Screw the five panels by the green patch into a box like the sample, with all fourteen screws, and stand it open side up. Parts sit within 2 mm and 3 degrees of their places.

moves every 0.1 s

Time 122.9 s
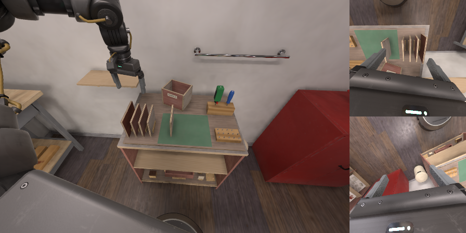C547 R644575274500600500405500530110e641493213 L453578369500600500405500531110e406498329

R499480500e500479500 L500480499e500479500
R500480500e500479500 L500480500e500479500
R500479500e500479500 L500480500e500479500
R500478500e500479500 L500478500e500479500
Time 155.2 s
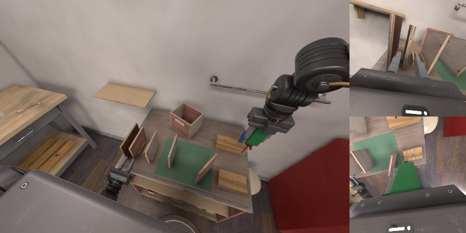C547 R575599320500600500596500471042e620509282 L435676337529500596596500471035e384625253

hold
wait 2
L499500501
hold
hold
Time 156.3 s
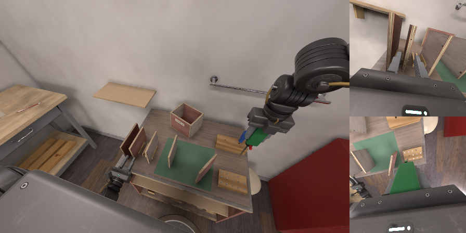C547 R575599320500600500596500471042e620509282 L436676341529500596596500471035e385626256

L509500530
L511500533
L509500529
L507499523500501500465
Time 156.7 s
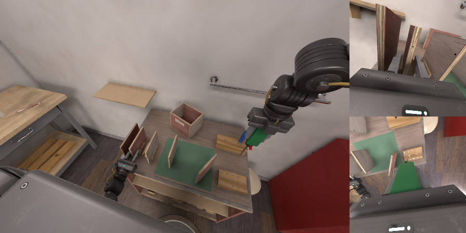C547 R575599320500600500596500471042e620509282 L439676353529500596596500471035e388628263

L504500513
L502500507
hold
hold
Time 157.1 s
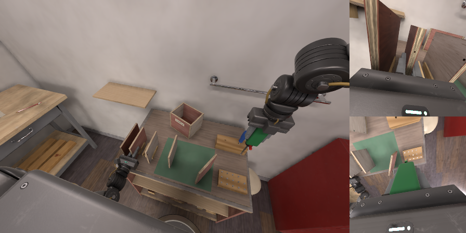C547 R575599320500600500596500471042e620509282 L441676357530500595595500470011e389628266

hold
L500497500
L500492500
L500480500
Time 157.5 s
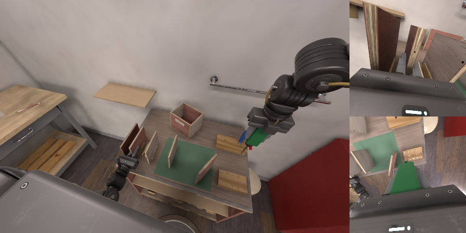C547 R575599320500600500596500471042e620509282 L441675357530501595595500470011e388628265

L500468499
L500456499
L500447499
L500442500
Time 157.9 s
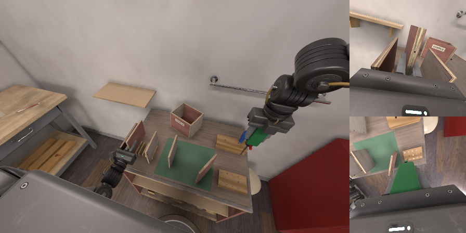C547 R575599320500600500596500471042e620509282 L441656357530501595596500470011e378620267

L500443500
L500449500501500499500
L500457500
L501472499e491489507
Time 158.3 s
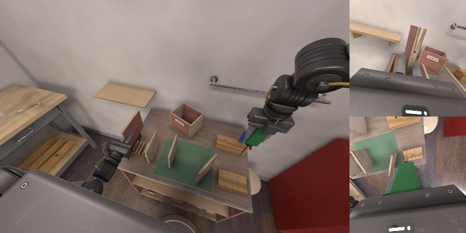C547 R575599320500600500596500471042e620509282 L441637357530501596596500470011e370611270

L500485500
L500494500
hold
hold
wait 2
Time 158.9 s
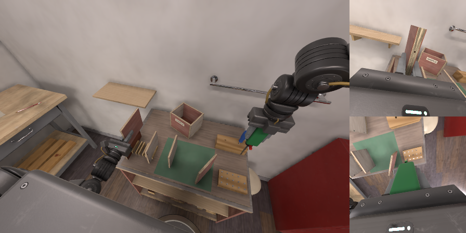C547 R575599320500600500596500471042e620509282 L441635357530501596596500470011e368609271

L506497500499502501500
L514495501497504503500
L527490502494508505500
L537487502491511506500
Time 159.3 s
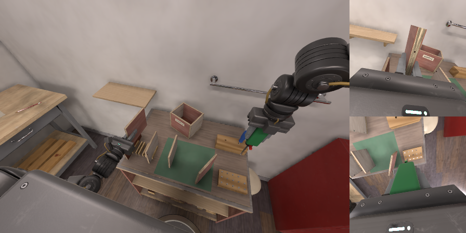C547 R575599320500600500596500471042e620509282 L448632357537508593593502463011e368608274

L544483502489513508500
L546483501489513509500
L547483500489514510500
L547483498489514510500
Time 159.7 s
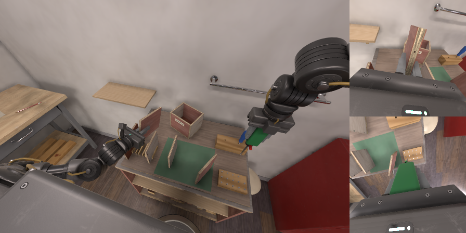C547 R575599320500600500596500471042e620509282 L467626358550528582584506446011e369604286

L546484497489513510500
L545485497490512510500
L539488497491510509500
L533491496492508509500
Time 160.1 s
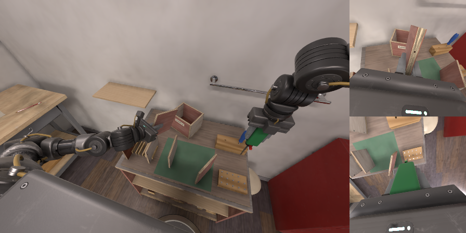C547 R575599320500600500596500471042e619509282 L484621357556546569574509433011e375597305

L530493496492507508500
L529494495492507508500
L529496495492506509500
L529497495492506510500
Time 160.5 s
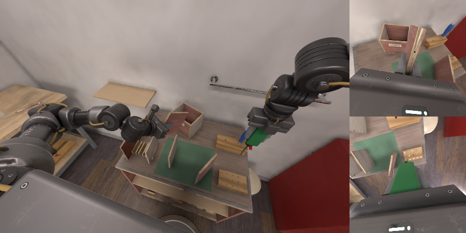C547 R575599320500600500596500471042e620509282 L496619355556559558566510425011e390581329

L531500494490505512500e571447553
L533504492489505515500e579449545
L532511490488503516500e578454534
L528519489487502516500e570461520
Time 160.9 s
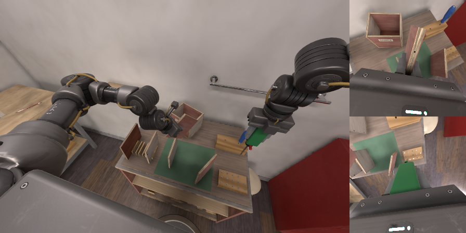C547 R575599320500600500596500471042e619509282 L509622351546577544559510420011e418563347

L522526489487500516500e562470512
L517531489487499515500e554485505
L512537489487498515500e548495502
L508541491487496514500e543501499
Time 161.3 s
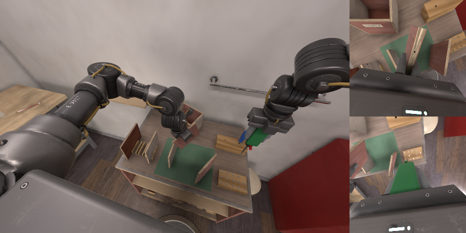C547 R575599320500600500596500471042e619509282 L515636347526592528558508419011e441555350

L506543493486495513500e538511496
L504545494486494512500e533521494
L502546495486493512500e529526493
L500544496487493510500e528528491
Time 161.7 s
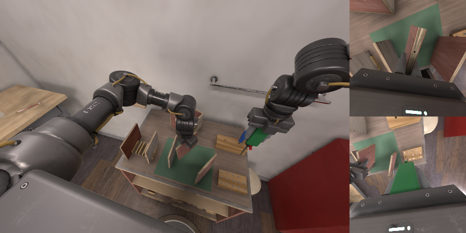C547 R575599320500600500596500471042e619509282 L517655345507599510565503424011e455562348

L500536497489494508500e522522492
L500525499492496505500
L500513499496498503500
L500504499
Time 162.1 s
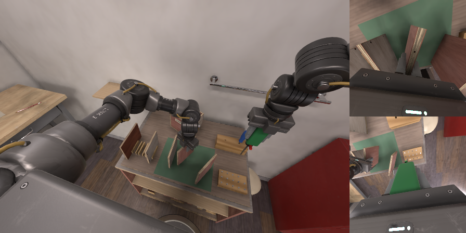C547 R575599320500600500596500471042e619509281 L517664345500600500568500427011e462569345

L499499499500500500500
hold
hold
L500499500
hold
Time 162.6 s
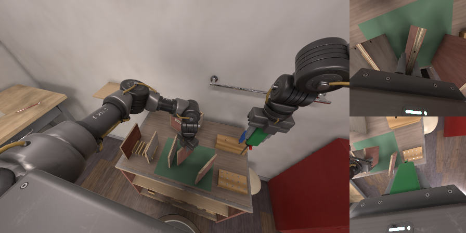C547 R575599320500600500596500471042e619509282 L517664345500600500568500427011e462569346

L500500500
L500501500
L500502500
L501504501500499500500
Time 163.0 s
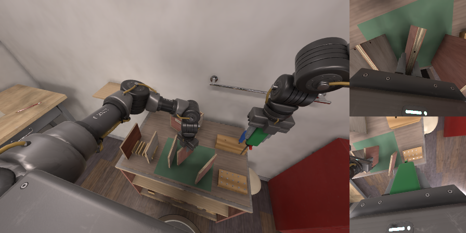C547 R575599320500600500596500471042e619509282 L517665345500600500568500427011e462569345

L501505501
L500505500
L500504499
L500503499
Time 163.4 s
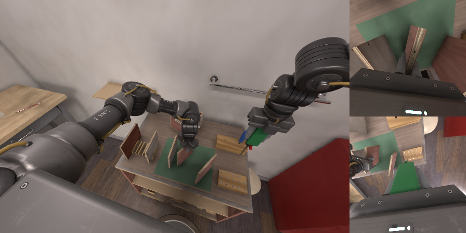C547 R575599320500600500596500471042e619509282 L517667345500600500569500427011e463571345

L500503500500500500510
L500503500500500500504
hold
hold
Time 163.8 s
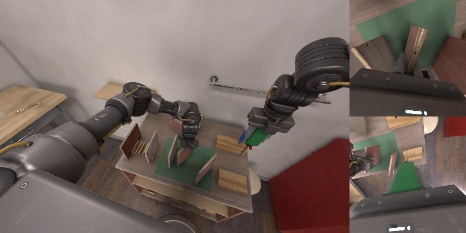C547 R575599320500600500596500471042e619509282 L518668345500600500569500427015e464571345

L499500499500500500515
hold
hold
L500499500
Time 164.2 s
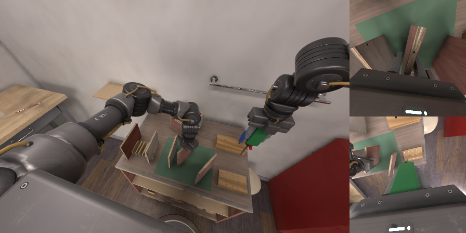C547 R575599320500600500596500471042e619509282 L517668345500600500569500427030e464571345

hold
hold
hold
hold
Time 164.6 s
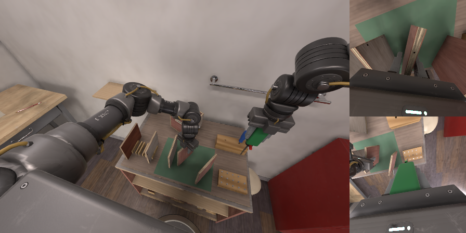C547 R575599320500600500596500471042e619509282 L517668345500600500569500427030e464571345

hold
L500497499
L500492500
L500482500
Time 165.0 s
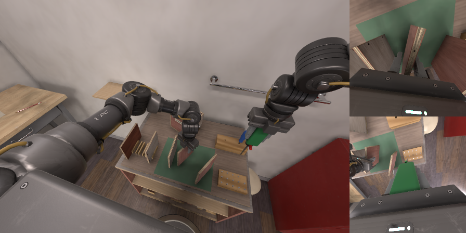C547 R575599320500600500596500471042e619509282 L517666345500600500569500427030e463570345

L499471500
L497462500500499500500e494467507
L491458501500498500505e490460508
L479462504500495500500e481459509
